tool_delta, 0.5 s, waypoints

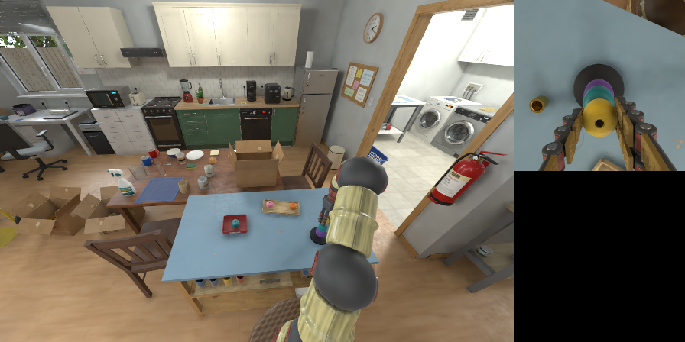R 395 827 613, -1 100 0, -87 -1 -49, 39. Base. Camera 1000, 0 61 79, 100 0 0

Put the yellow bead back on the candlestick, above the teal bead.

R500499520500500500516 B500500500
